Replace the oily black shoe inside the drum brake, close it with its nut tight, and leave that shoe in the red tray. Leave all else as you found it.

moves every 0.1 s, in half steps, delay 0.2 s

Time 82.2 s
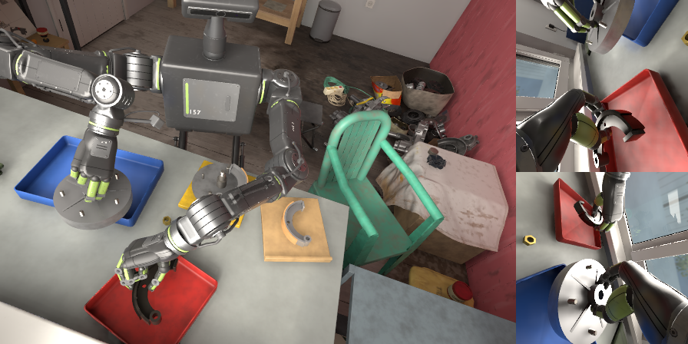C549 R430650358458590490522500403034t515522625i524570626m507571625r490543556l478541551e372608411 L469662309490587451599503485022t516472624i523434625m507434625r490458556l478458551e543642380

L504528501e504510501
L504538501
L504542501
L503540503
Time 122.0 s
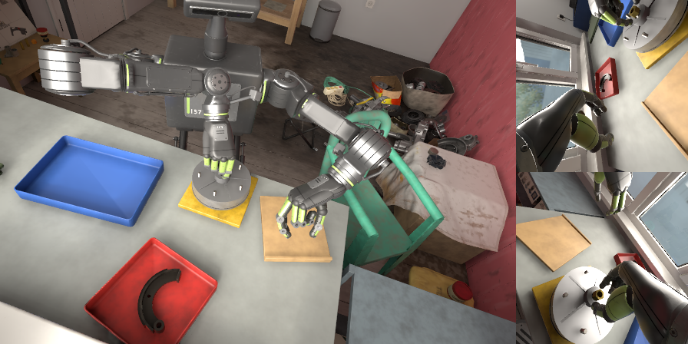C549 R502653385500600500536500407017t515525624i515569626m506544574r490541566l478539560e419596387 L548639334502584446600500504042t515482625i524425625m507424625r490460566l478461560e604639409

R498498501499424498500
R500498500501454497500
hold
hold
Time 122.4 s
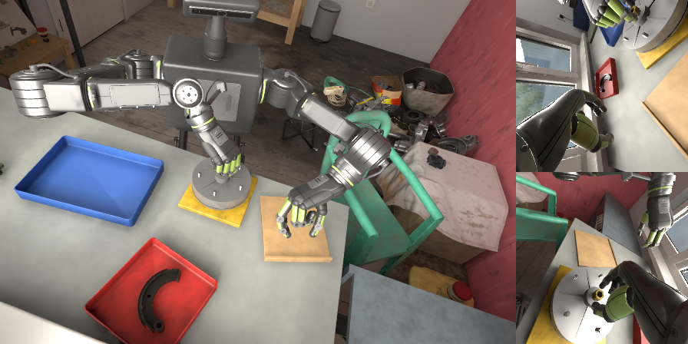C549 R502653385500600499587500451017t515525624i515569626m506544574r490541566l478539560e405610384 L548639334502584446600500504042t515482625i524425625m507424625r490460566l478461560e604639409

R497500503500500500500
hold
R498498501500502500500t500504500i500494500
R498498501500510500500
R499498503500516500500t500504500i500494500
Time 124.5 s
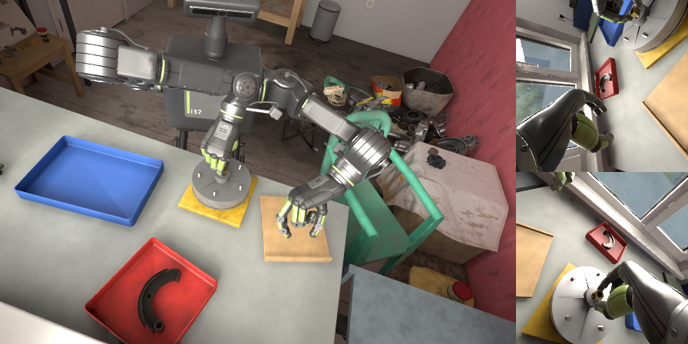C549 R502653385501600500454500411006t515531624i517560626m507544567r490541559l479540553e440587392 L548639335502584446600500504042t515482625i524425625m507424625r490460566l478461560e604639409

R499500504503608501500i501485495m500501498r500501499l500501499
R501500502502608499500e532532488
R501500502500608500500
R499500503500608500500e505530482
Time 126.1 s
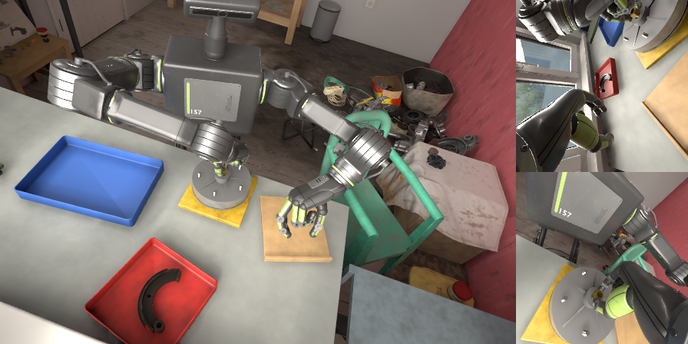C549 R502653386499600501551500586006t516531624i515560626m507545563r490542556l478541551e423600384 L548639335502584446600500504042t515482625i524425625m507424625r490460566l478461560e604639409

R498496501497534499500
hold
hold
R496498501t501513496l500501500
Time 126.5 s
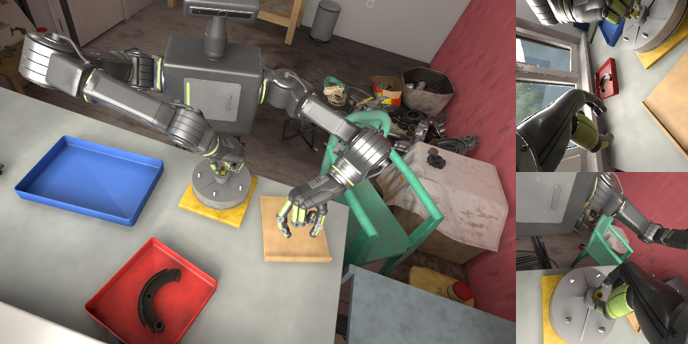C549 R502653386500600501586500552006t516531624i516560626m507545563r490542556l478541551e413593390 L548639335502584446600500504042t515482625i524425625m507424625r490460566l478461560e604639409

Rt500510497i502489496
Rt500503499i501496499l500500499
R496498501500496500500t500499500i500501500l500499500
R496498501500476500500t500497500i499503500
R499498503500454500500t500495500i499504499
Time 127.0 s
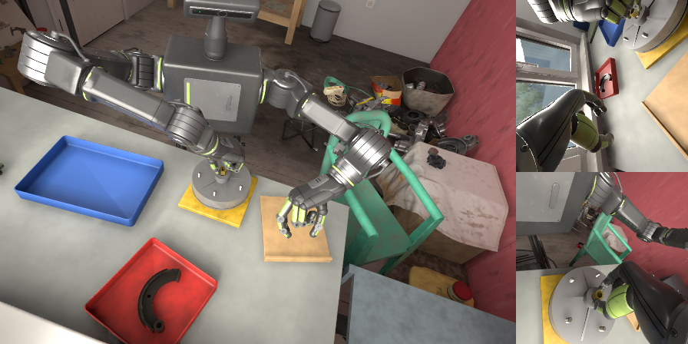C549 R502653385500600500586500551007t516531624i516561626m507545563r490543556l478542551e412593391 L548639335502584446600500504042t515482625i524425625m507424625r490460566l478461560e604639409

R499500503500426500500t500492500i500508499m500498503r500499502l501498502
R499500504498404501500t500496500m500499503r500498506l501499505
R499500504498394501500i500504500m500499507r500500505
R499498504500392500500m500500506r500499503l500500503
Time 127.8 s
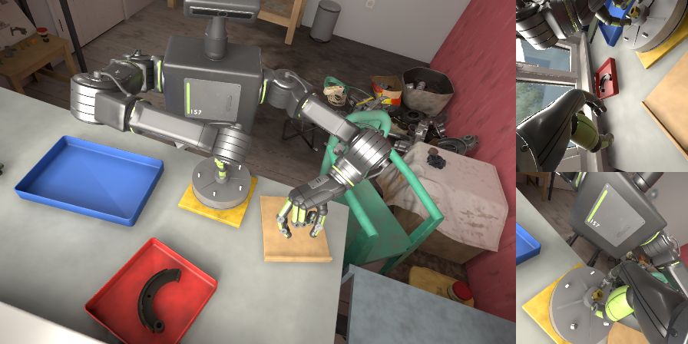C549 R502653385501600500492500600018t516524624i515570625m507543571r490541562l478539556e437605381 L548639334502584446600500504042t515482625i524425625m507424625r490460566l478461560e604639409

R497498503498392501500l500500502e565438544
R497496503498392501500r500500502e550428551
R497498503498392501500i500499500m500500501e532450540
R496498501498392501500r500499501l501500501
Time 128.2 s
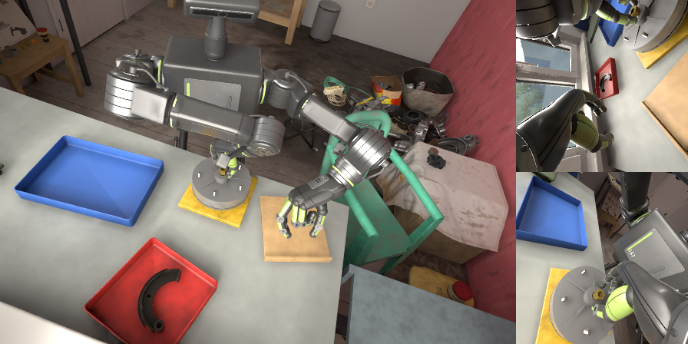C549 R502653385500600500423500564018t515524624i515570625m506543573r490541564l478539558e452600386 L548639334502584446600500504042t515482625i524425625m507424625r490460566l478461560e604639409

R496498501499392498500e492484509
R498498501499392498500
R498498501500392500500
R499498503500392500500
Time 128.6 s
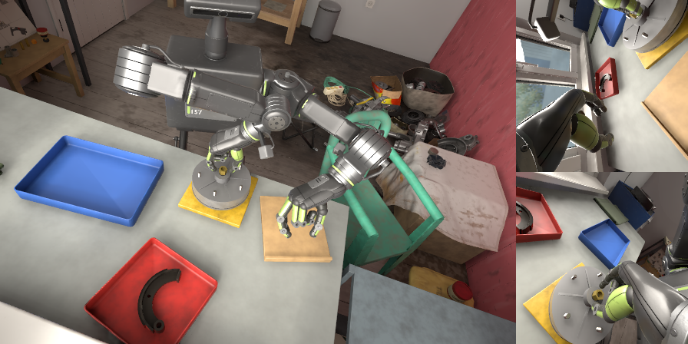C549 R502653385500600500401500490017t515524624i515570625m506543574r490540566l479539560e454592391 L548639335502584446600500504042t515482625i524425625m507424625r490460566l478461560e604639409

R499498503499394498500e444480501
R498498501499394498500e433464515
R498496501497394499500
R499496503497394499500
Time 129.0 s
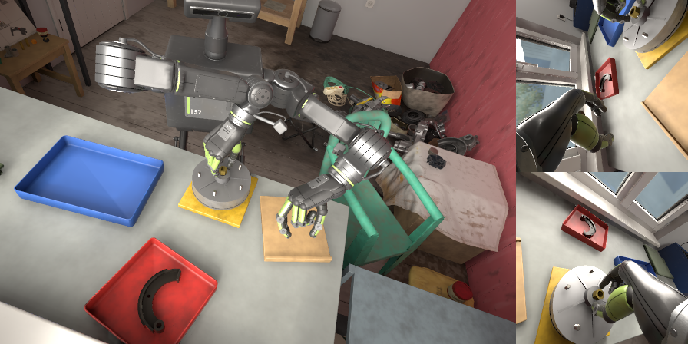C549 R502653385500600501438501421017t515524624i515570625m506543574r490540566l479539560e444590391 L548639334502584446600500504042t515482625i524425625m507424625r490460566l478461560e604639409

R498498501499394498500e401534479
R498498501500394500500
R498498501499392498500
R498498501499396498500
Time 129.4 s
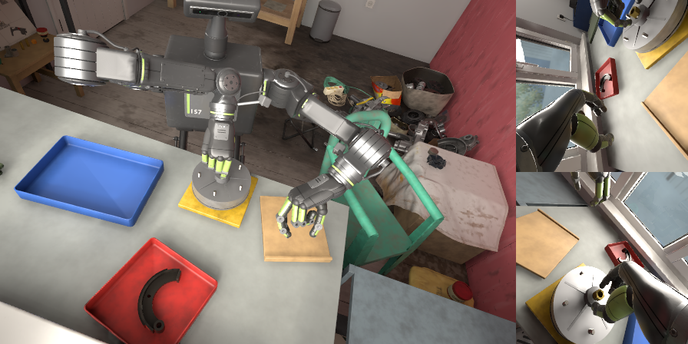C549 R502653385500600500512500401017t515524624i515570625m506543574r490540566l479539560e426591389 L548639335502584446600500504042t515482625i524425625m507424625r490460566l478461560e604639409

R498498501499406498500
R498498501499422498500
R498498501501456497500
R498498501
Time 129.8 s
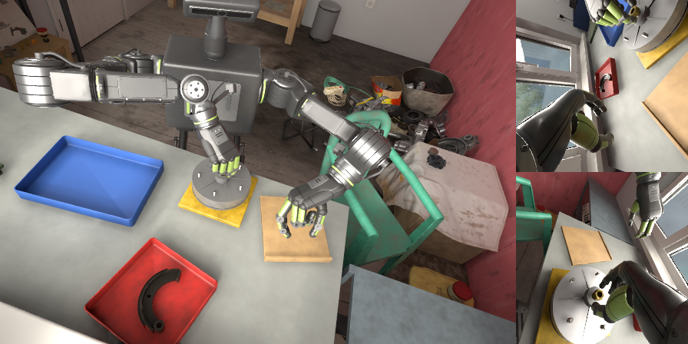C549 R502653385499600499577500437017t515524624i515570625m506543574r490540566l479539560e407604386 L548639334502584446600500504042t515482625i524425625m507424625r490460566l478461560e604639409

R499498503500498500500
hold
hold
R498500501t500504500i500495500
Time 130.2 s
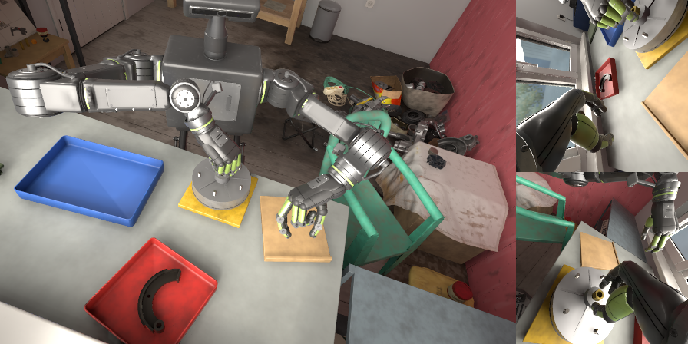C549 R502653385500600500588500453017t515524624i515570625m506543574r490540566l479539560e404609385 L548639335502584446600500504042t515482625i524425625m507424625r490460566l478461560e604639409

hold
R498498501500502500500i500495500
Rt500503500i500495500
R499498503500502500500t500503500i500495500
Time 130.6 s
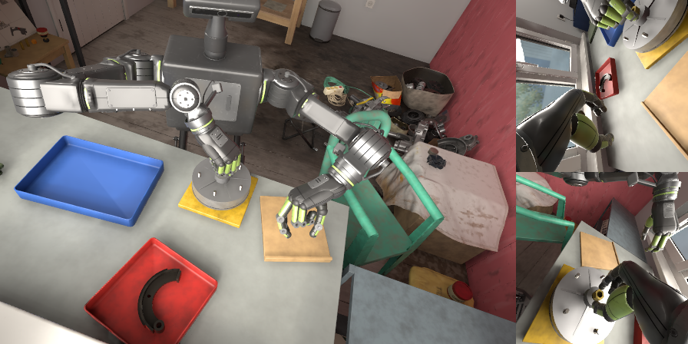C549 R502653385500600500588500453012t515527624i515566625m506543574r490540566l479539560e404609385 L548639335502584446600500504042t515482625i524425625m507424625r490460566l478461560e604639409

R499498503500506500500t500503500i500495500
R497498503500524500500t500503500i500494500e508478506
R497500503500546500500t500499500i500498499
R497500503501572502500t501505499i501493498m500500499r500500499l500500499
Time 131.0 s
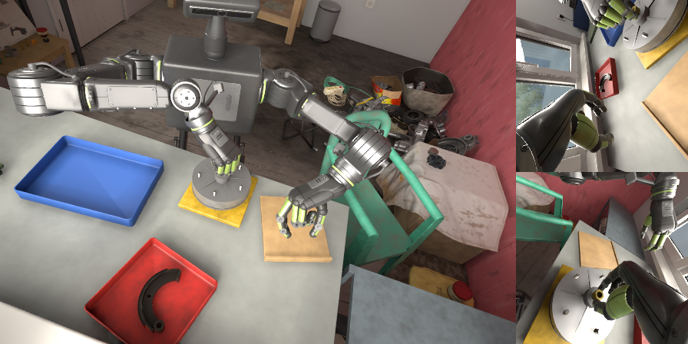C549 R502653385500600500586500449008t515530624i515562626m506543574r490540566l479539560e405609385 L548639334502584446600500504042t515482625i524425625m507424625r490460566l478461560e604639409

R497500503501592502500t501510497i502487495m500500497r500500497l500500497
R497498503501604502500t502513496i503485494e592428517
R497498503501608502500m500500497r500500497l501500497
R497498503501610502500t501513496i502485495m500500497r500500497l501500498
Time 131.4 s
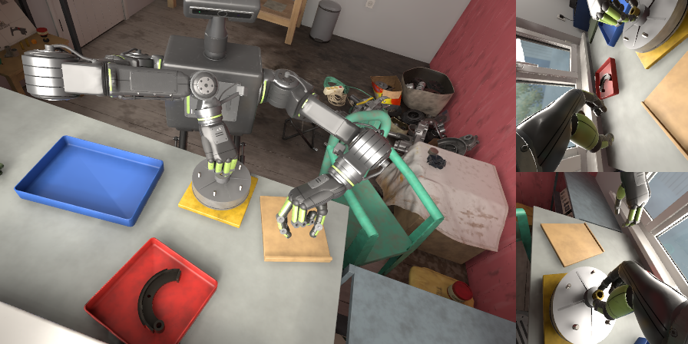C549 R502653385500600500545500411006t515531624i515561626m506544573r491540564l479539558e414598387 L548639334502584446600500504042t515482625i524425625m507424625r490460566l478461560e604639409

R497498505500610500500m500500497l501500498e605462525
R497498505501610502500m500500497r500500497l500500498
R497498503501608502500
R499498503501610502500m500500497r499500497l500500498
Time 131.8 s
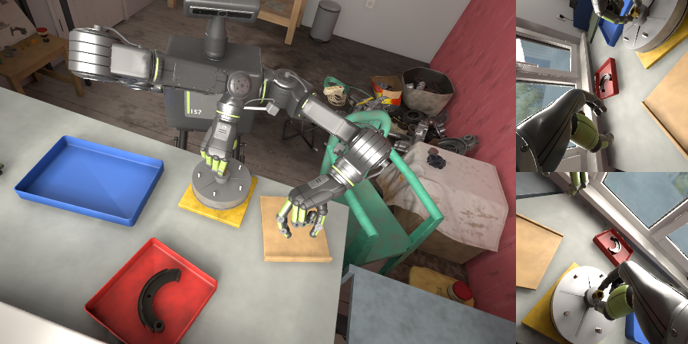C549 R502653385501600500467500406006t515531624i515560625m506544569r491540561l479539555e435587391 L548639334502584446600500504042t515482625i524425625m507424625r490460566l478461560e604639409

R499498504500610500500
R499500504500608500500m500500497r500501498l500501498e548530491
R499500503502608499500e533542479
R499500503502608499500m500501497
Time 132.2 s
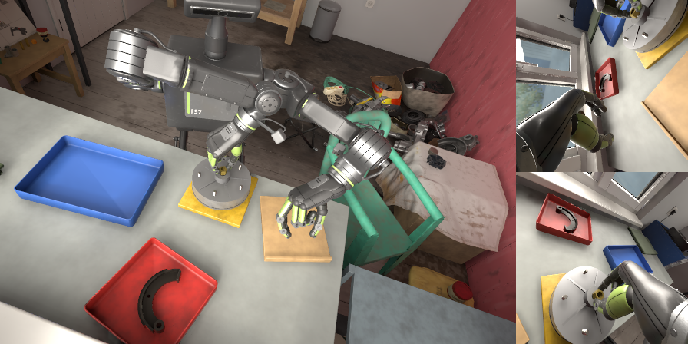C549 R502653385500600500408500460006t515531624i515560625m506544566r490540558l479540553e451587394 L548639334502584446600500504042t515482625i524425625m507424625r490460566l478461560e604639409

R499500503500608500500t502513497r499501499l500501499
R501500502500608500500e491538473
R501500502502608499500e469562455
R498500501502608499500r500502499e454560456
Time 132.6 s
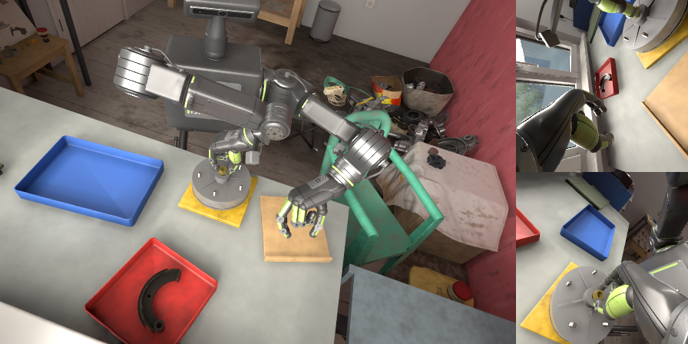C549 R502653385500600499407500537006t515531624i515560625m506545563r490541557l478541552e455593391 L548639335502584446600500504042t515482625i524425625m507424625r490460566l478461560e604639409

R498500501502608499500e440546465
R499500503500610500500
R498498501500610500500
R498498501500608500500
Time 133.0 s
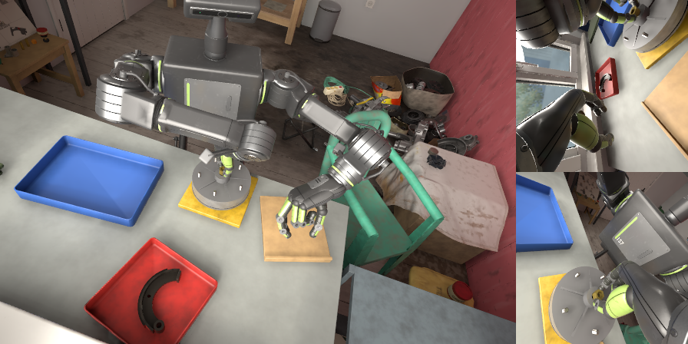C549 R502653386500600500463500593006t515531624i515560625m506545563r490543556l478541551e446604383 L548639334502584446600500504042t515482625i524425625m507424625r490460566l478461560e604639409

R498498501500608500500
R497498499499610498500
R497498499499608498500
R497498499499588498500
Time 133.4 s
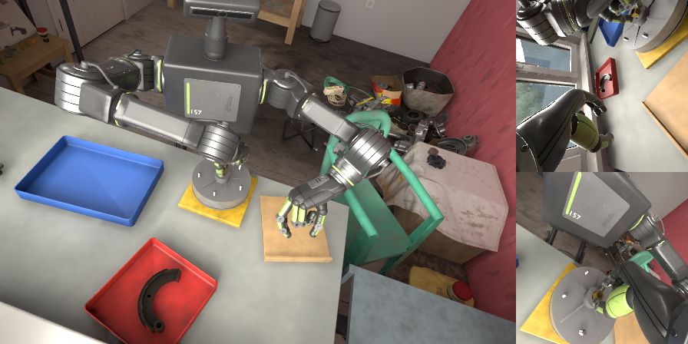C549 R502653386499600500541500591006t515531624i515560625m506545563r490543556l478541551e428602383 L548639335502584446600500504042t515482625i524425625m507424625r490460566l478461560e604639409

R496496501499566498500
R496496501499536498500
hold
hold
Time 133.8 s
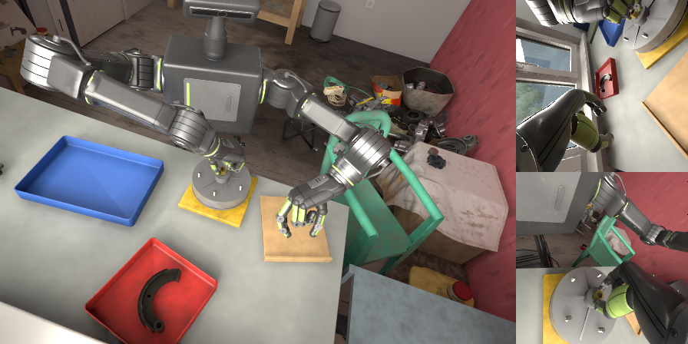C549 R502653386499600501585500553006t515531624i515560626m506545563r490543556l478541551e414594390 L548639335502584446600500504042t515482625i524425625m507424625r490460566l478461560e604639409

R498498501497500499500
hold
Rt500507498i501492498
Rt500501500i500499500
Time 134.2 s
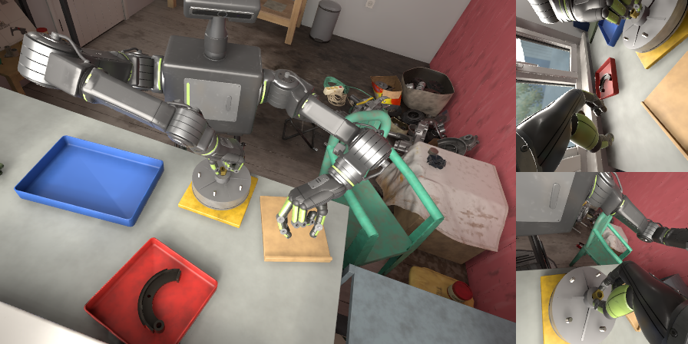C549 R502654385500600500586500551006t515531624i515560626m506545563r490543556l478541551e412593391 L548639335502584446600500504042t515482625i524425625m507424625r490460566l478461560e604639409

R498496501500488500500t500498500i500502500
R498498501500468500500t500496500i500504500
R499500503500442500500t500492500i500508499m500500502r500499502l500499502
R499500504500416500500t500494500m500499505r500499504l500499503
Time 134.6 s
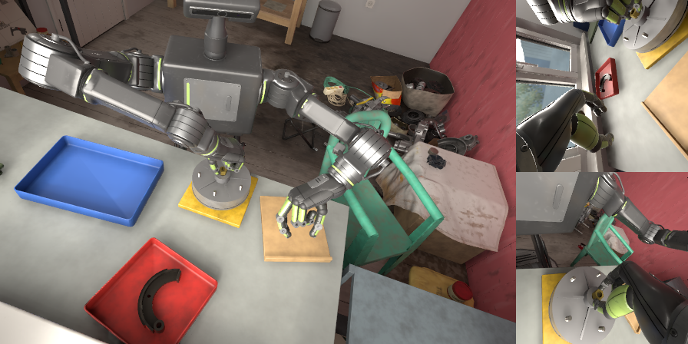C549 R502653385500600500582500557009t515530624i515563626m506545563r490543556l478541551e413594390 L548639335502584446600500504042t515482625i524425625m507424625r490460566l478461560e604639409

R499500504498398501500t500497500m500497506
R499500504498392501500i500501500m500499507r500499506l501499505
R497500505500392500500m500500506r500500504e597520488
R497500503500390500500m500502504r500500504l500500503
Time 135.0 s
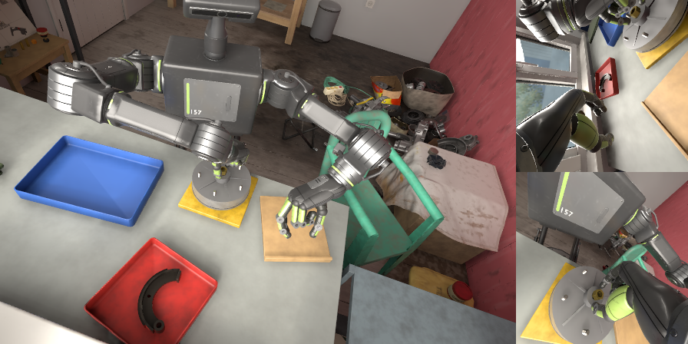C549 R502653385500600500532500595017t515524624i515570625m506543568r490542559l478540554e425602383 L548639334502584446600500504042t515482625i524425625m507424625r490460566l478461560e604639409

R497498503498392501500m500500502r500500502l500500502
R497498503498390501500m500500502r500500502e578500513
R497498503498390501500e570458534
R497498503496390501500r500499501l500500501e558430551
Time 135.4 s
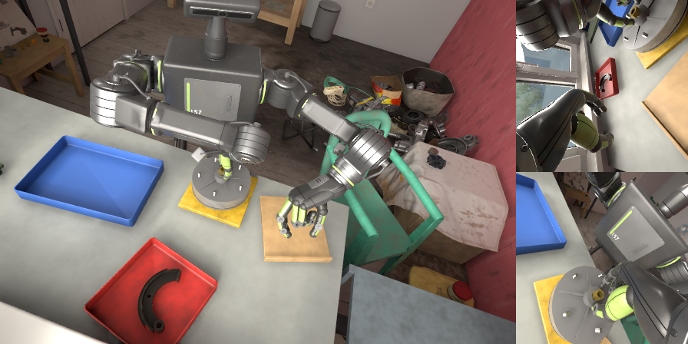C549 R502653385501600500455500589017t515524624i515570625m506543573r490541564l478540558e443606381 L548639335502584446600500504042t515482625i524425625m507424625r490460566l478461560e604639409

R496498501496390501500r500499501e541436548
R496498501498390501500e521460531
R496498501500392500500
R496498501500392500500
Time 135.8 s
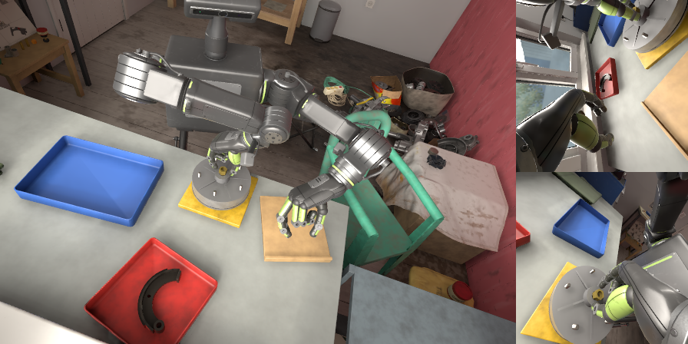C549 R502653385500600500404500528017t515524624i515570625m506543574r490540566l478539559e455595389 L548639335502584446600500504042t515482625i524425625m507424625r490460566l478461560e604639409

R498498501499390498500
R499498503499392498500e461488496
R499498503499392498500e449482500
R498496501497392499500e437458518
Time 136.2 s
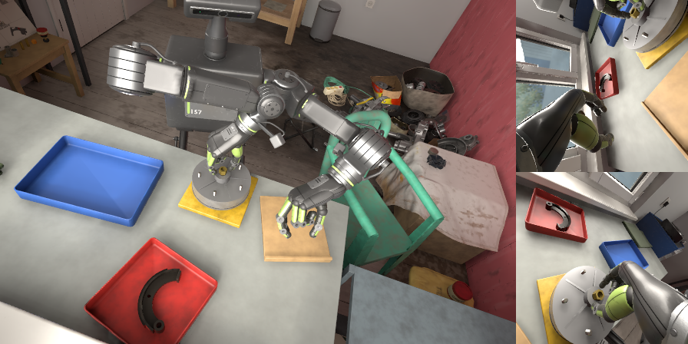C549 R502653385500600500413501451017t515524624i515570625m506543574r490540566l478539559e451592391 L548639334502584446600500504042t515482625i524425625m507424625r490460566l478461560e604639409

R498496501497392499500e425462520
R497496503500392500500
R499498503500392500500e400540471
R497498499499392498500
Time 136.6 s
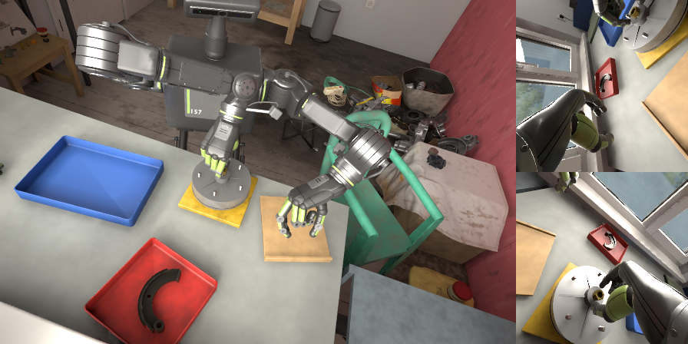C549 R502653385500600500475500403017t515524624i515570625m506543574r490540566l478539559e438586393 L548639335502584446600500504042t515482625i524425625m507424625r490460566l478461560e604639409

R497498499499394498500
R498498501499396498500
R499498503499402498500
R498500501499412498500e441562492
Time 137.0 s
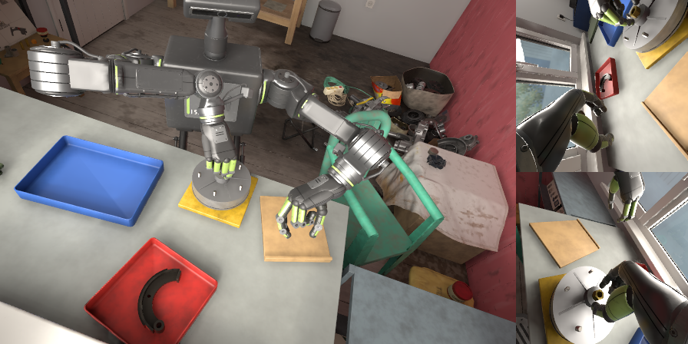C549 R502653385499600500552500415017t515524624i515570625m506543574r490540566l478539559e417596387 L548639334502584446600500504042t515482625i524425625m507424625r490460566l478461560e604639409

R497498499499432498500
R500498500501464497500
hold
R499498503
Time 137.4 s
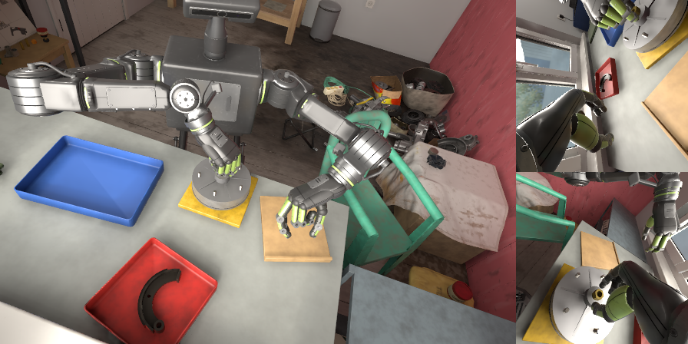C549 R502653385500600499590500457017t515524624i515570625m506543574r490540566l478539559e404609386 L548639334502584446600500504042t515482625i524425625m507424625r490460566l478461560e604639409

R497498503500500500500
hold
hold
R498498501500494500500t500505500i500496500
R498498501500488500500
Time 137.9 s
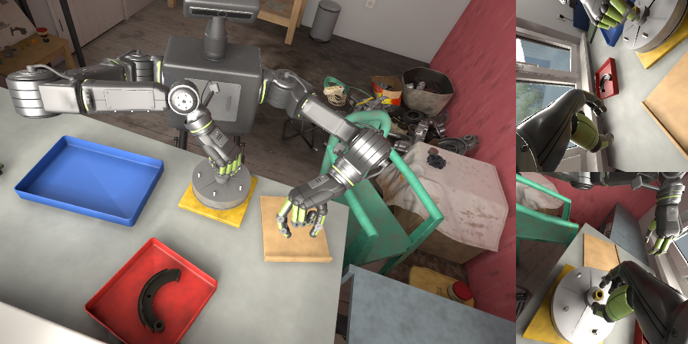C549 R502653385500600500591500458017t515524624i515570625m506543574r490540566l478539559e403610385 L548639335502584446600500504042t515482625i524425625m507424625r490460566l478461560e604639409

R498498501500490500500t500505500i500495500
Rt500504500i500495500
R499498503500502500500t500504500i500495500
R499498503500506500500t500504500i500495500
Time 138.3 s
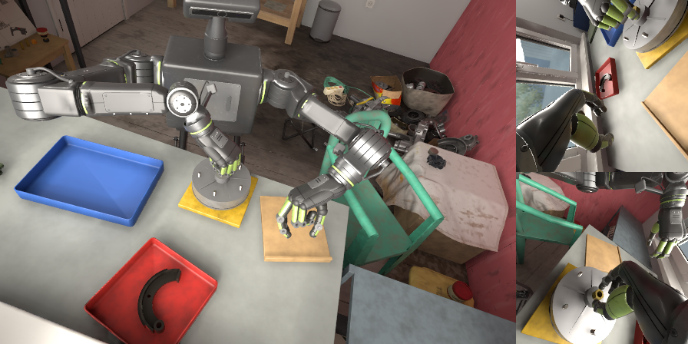C549 R502653385500600500593500464010t515529624i516566625m506543574r490540566l478539559e403611385 L548639334502584446600500504042t515482625i524425625m507424625r490460566l478461560e604639409

R499498503500522500500t500499500i500495500
R499498503500544500500t500503499i500496499
R497500503501568502500t501509497i501492497m500500498r500500498l501500498
R497500503501588502500t501515495i502487495m500500497r500500497
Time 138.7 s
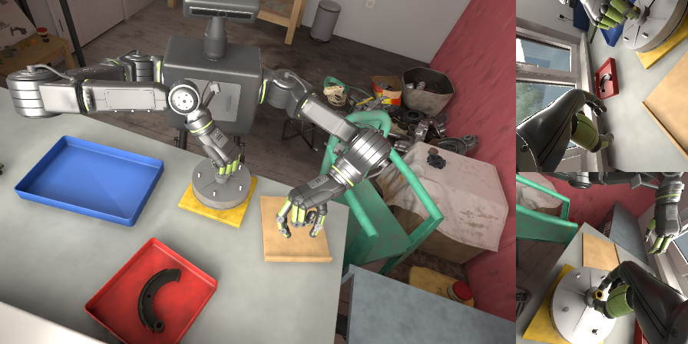C549 R502653385500600500588500453007t515530625i515562626m506543574r490540566l478539559e404610385 L548639334502584446600500504042t515482625i524425625m507424625r490460566l478461560e604639409

R497498503500600500500t502515496l501500497e576426515
R497498503500602500500i503486495m500500497r500500497
R497498503501604502500i502486495m500500497r500500497l501500498
R499498503501604502500m500500497l500500498
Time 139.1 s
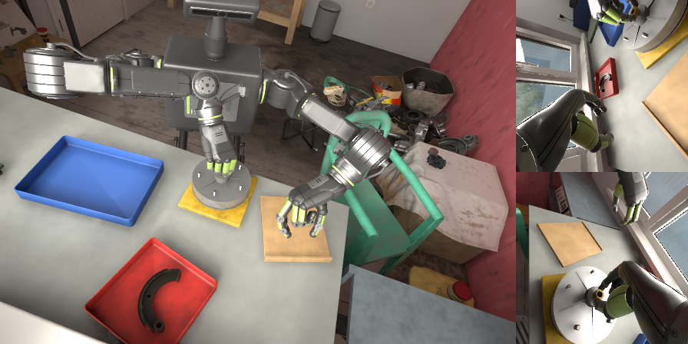C549 R502653385500600500541500409005t515532624i515561625m506543572r490540563l479540557e414597387 L548639335502584446600500504042t515482625i524425625m507424625r490460566l478461560e604639409

R499498503501604502500m500500497r500500497l500500498e600462524
R499498503501604502500
R497498503501604502500m500500497r500501497l500501498
R497498503500604500500
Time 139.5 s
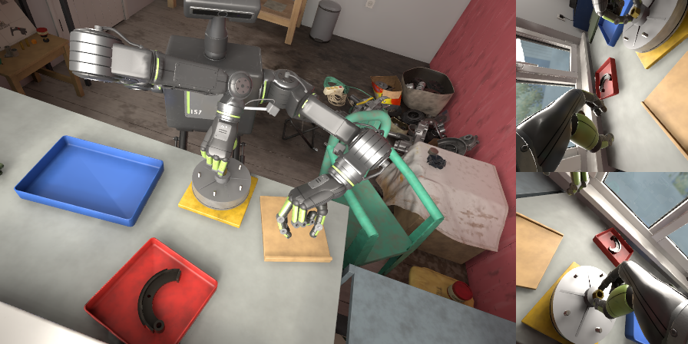C549 R502653385500600500467500406005t515532624i515561625m507544568r490540560l479540554e435587391 L548639334502584446600500504042t515482625i524425625m507424625r490460566l478461560e604639409

R499500503500602500500m500500497l500501498
R499500503500602500500m500500497r499501498l500501498e548530491
R499498503500604500500e536540480
R498498501501604502500
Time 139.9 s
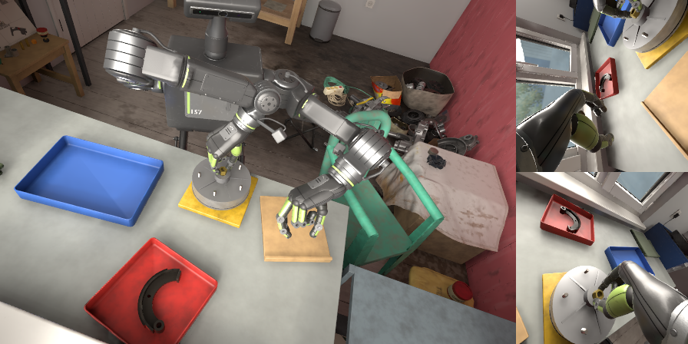C549 R502653385500600500411500455005t515532624i515561625m507544565r490541557l478541552e450587394 L548639335502584446600500504042t515482625i524425625m507424625r490460566l478461560e604639409

R498500501501602502500m500501499r500502499
R499500503500604500500e496530480
R499498503500604500500e476550464
R499498503502604499500e460564454
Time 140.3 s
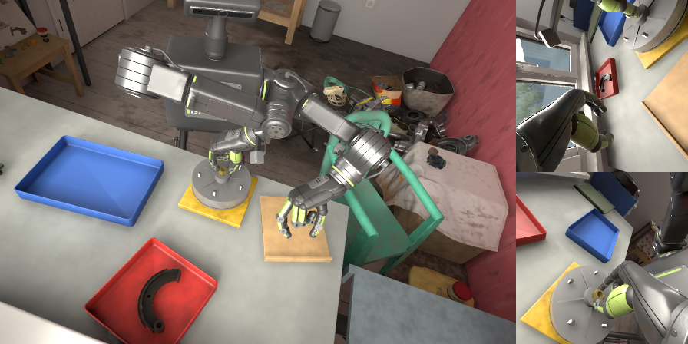C549 R502653385499600500405500530005t515532624i515561625m507544563r490542556l478541551e456593391 L548639335502584446600500504042t515482625i524425625m507424625r490460566l478461560e604639409

R498500501502604499500e448548462
R499498503500604500500e440526475
R499498503500602500500
R498498501500604500500
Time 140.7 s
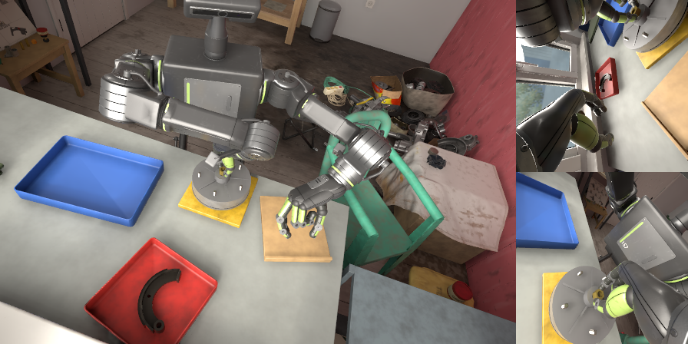C549 R502653385500600500452500588006t515532624i515561625m507545563r490543556l478541551e448604383 L548639334502584446600500504042t515482625i524425625m507424625r490460566l478461560e604639409

R498498501500602500500e414492500
R498498501500602500500
R498496501502602499500
R498496501502602499500
